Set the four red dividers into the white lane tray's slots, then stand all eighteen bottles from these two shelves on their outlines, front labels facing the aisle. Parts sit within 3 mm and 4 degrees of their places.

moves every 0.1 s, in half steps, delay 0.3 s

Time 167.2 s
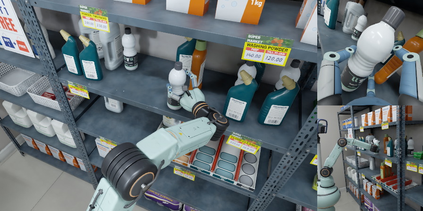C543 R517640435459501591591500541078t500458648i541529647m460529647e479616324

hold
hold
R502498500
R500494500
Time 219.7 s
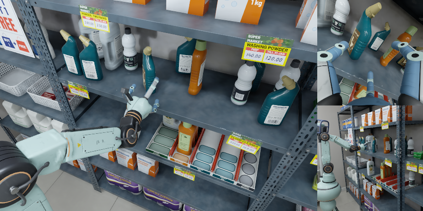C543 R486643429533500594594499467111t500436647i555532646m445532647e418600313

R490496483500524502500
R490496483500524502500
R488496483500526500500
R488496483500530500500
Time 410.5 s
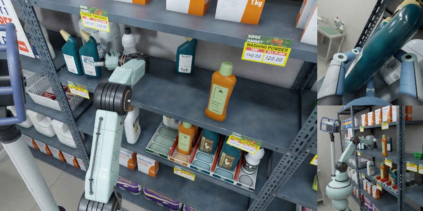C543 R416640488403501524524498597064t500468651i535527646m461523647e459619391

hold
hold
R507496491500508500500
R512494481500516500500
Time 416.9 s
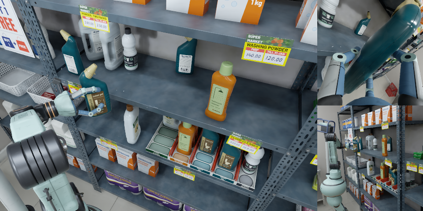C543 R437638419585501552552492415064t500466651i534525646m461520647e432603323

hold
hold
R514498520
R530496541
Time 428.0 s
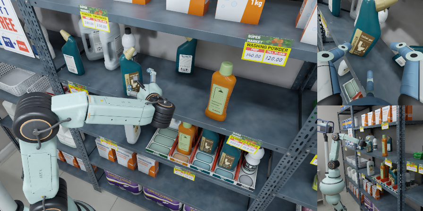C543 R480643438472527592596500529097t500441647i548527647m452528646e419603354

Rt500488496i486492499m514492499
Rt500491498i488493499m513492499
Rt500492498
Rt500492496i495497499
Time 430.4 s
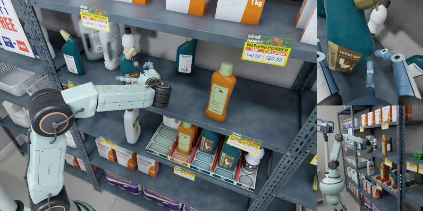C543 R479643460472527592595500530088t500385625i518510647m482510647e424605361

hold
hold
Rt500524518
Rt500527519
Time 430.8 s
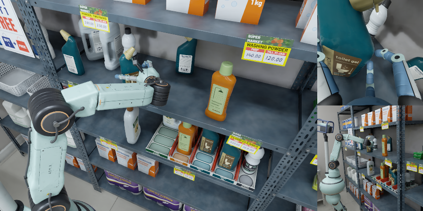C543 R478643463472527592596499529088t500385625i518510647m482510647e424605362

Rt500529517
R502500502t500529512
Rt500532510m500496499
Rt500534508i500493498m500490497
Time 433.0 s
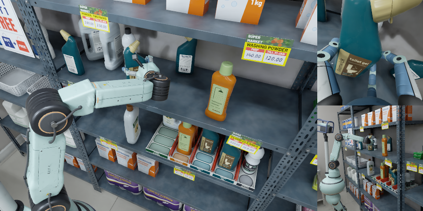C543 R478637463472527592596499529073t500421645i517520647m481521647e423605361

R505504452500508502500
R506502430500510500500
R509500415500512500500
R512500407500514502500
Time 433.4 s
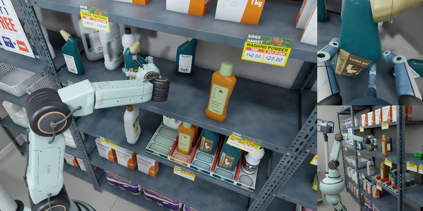C543 R478638461473527592596500528073t500421645i517520647m481521647e422604360

R512500409500516502500
R515504415498516500500
R517512419498514500500
R522528430500514502500
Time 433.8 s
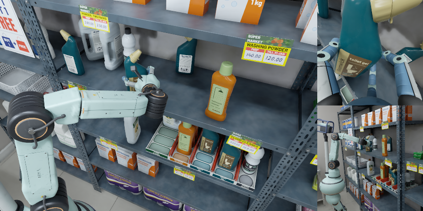C543 R481638443482527595598500519073t500421645i517520647m481521647e414602353

R527544441500516502500
R535560452500518500500
R541574458498518500500
R544580463498518502500
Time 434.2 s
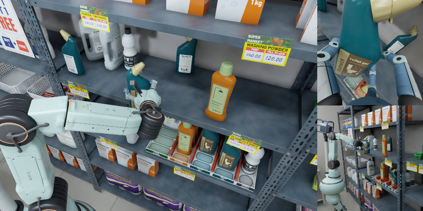C543 R484642426493527596600500507073t500421645i517520647m481521647e408601350

R546582467500518502500
R548586467500520502500
R548586469500520500500
R548586469498518500500
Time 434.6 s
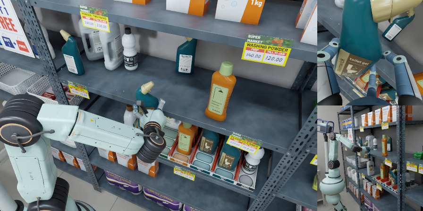C543 R493657416506527596600499494073t500421645i517520647m481521647e413601350

R546586469498518502500
R546586469500520502500
R546584469500520500500
R547586471500518500500
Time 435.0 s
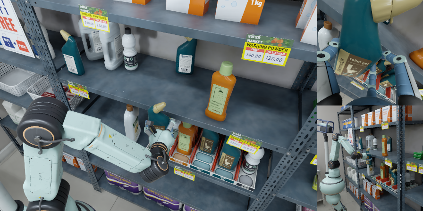C543 R504677409519527595598499480073t500421645i517520647m481521647e427604350

R547586471500518502500
R548586469500520502500
R546584469500520500500
R543582471500518500500
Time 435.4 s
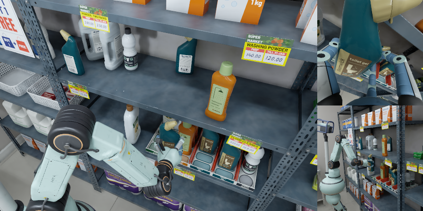C543 R515696403532526591594499467073t500421645i517520647m481521647e443611349

R541574472500518502500
R532558479500514502500
R520538486500510500500
R509518493
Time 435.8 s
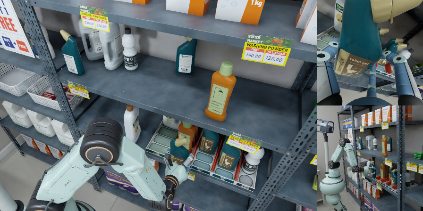C543 R526715396544526586589499454073t500421645i517520647m481521647e460622348

hold
hold
R498496500
hold
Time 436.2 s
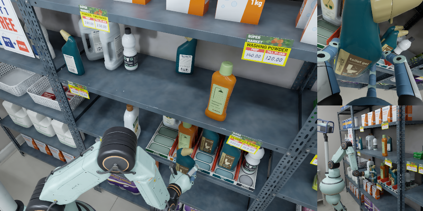C543 R532725392551526582585499447073t500421645i517520647m481521647e468629347

hold
B496498500
B486494500
B472489500
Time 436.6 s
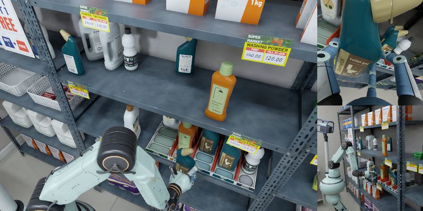C543 R532725392551526582585499447073t500421645i517520647m481521647e468629347

B460483500
B452480500
B449479500
B453481499
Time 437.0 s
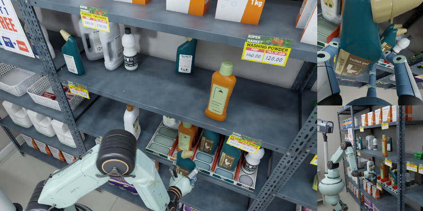C543 R531725387551527582585499447073t500421645i517520647m481521647e467629341

B460483499
B472488500
B487494500
hold
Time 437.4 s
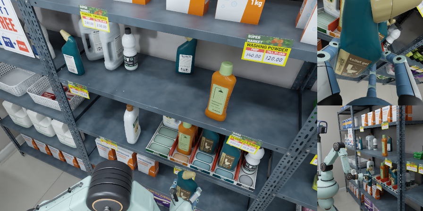C543 R531725362551526582585499447073t500421645i517520647m481521647e467629318

hold
hold
hold
hold
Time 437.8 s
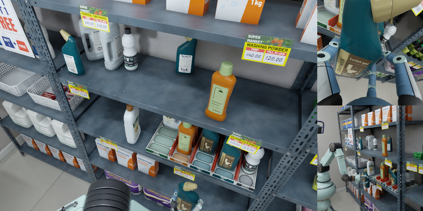C543 R531725353551526582585499447073t500421645i517520647m481521647e467629309

hold
hold
R508498521
R520498542
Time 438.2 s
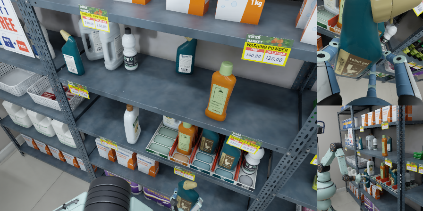C543 R531725354551526582585499447073t500421645i517520647m481521647e467629310

R531498568
R537496585
R540498593500500500500
R542498593
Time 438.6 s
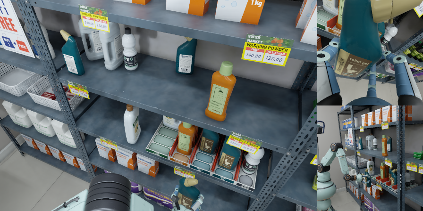C543 R533725359551526582585499447073t500421645i517520647m481521647e467629312

R542496593
R542496593
R542496593
R540496591
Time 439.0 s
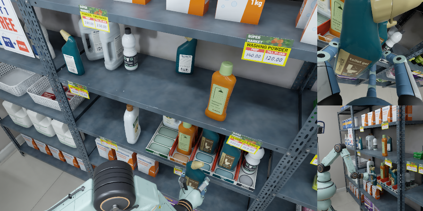C543 R542725379551526582585498447073t500421645i517520647m481521647e468633324

R537496585
R534496576
R533496570
R529500564
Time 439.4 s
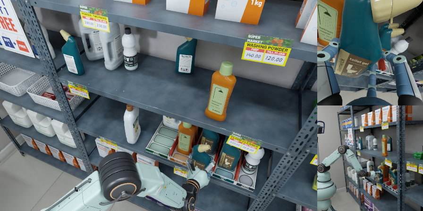C543 R552725399551526582585498447073t500421645i517520647m481521647e469639334

R524516553
R520530542
R515534532
R512528521
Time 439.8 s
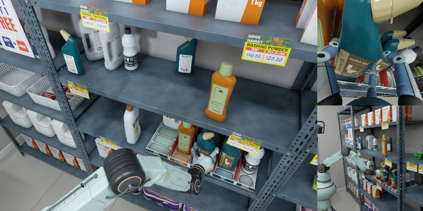C543 R559725415551526582585498447073t500421645i517520647m481521647e471646342

R505516511
hold
hold
hold
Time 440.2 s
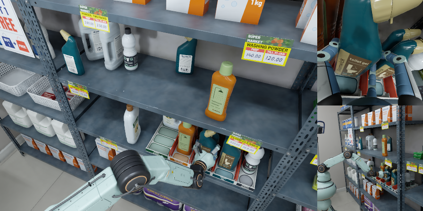C543 R563732423551526582585498447073t500421645i517520647m481521647e474655346

R500498500
hold
hold
hold
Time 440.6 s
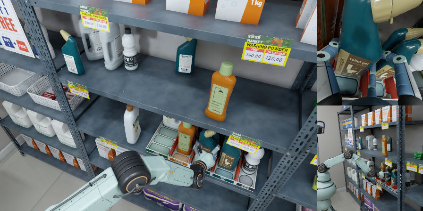C543 R563733424552526582585498447073t500421645i517520647m481521647e474656346

R504502502500496500500
R509510507
R509514509500496500500
R505512509
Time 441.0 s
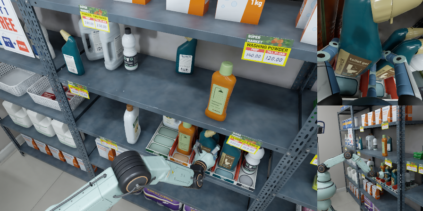C543 R563733424552526582585498447073t500421645i517520647m481521647e474656346

R502508502
hold
hold
hold
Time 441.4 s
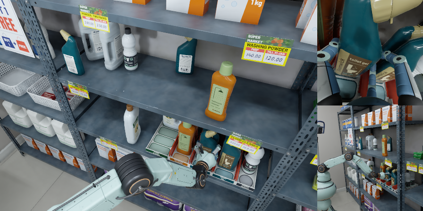C543 R565736426549526583586497450073t500421645i517520647m481521647e476661347

Rt500497501i510506500m495499499
Rt500492499i513507500m487507500
Ri513506500m487506500
Rt500489496i514507500m485507500
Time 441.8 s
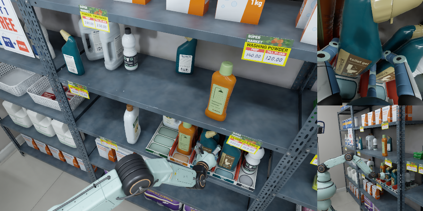C543 R565736426549526583586497450073t500421645i517520647m481521647e476661347

R500502500t500490496i511504500m490504500
Rt500491496i508499500m495498500
Rt500494497i504496500m498495500
Rt500498499i502495499m500495499
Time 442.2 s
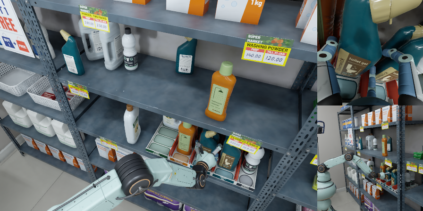C543 R565736426549526583586498450097t500412643i530526647m468527647e476661347

Rt500501500m500496499
Rt500502501
Rt500502501i501499500
hold
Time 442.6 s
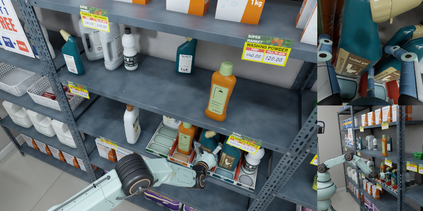C543 R565736426549526583586498450109t500402639i538524647m463524647e476661347

R500500498m499498500
R501498488m499497501
R499494476m499498501
R492494467m501500500
R484496464m501501500
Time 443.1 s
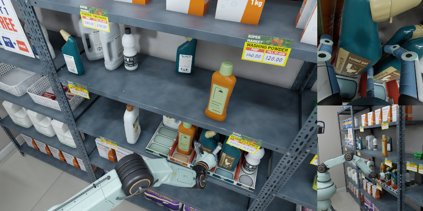C543 R565736425549526583586498450106t500405640i539522647m463522646e476661347

R483500468
R486500476
R493500489
hold
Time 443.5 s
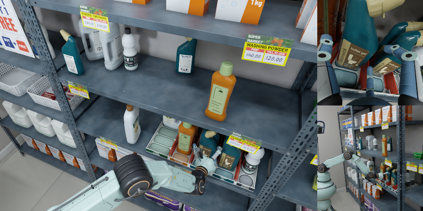C543 R562735418549526583586498450106t500405640i539522647m463521647e476657344

hold
hold
hold
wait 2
R488486501t500521506i518511500m480512499
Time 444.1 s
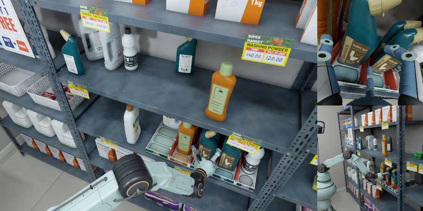C543 R561735416549526583586498450106t500405640i539522647m463521647e476655342

R474472503t500529506
R453458505500500498500m483510499
R439452507498498496500t500512501
R439454507493496489500
R447462506490494481500i501500500
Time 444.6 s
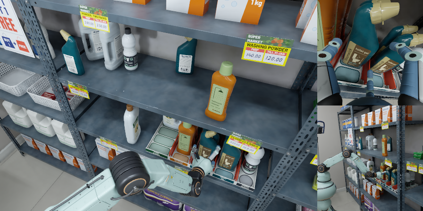C543 R557731416549526583586498450114t500427646i553531647m447531647e474652343

R447466506487492474500
R445468506485492470500
R443466506485490468500
R443466506485490468500
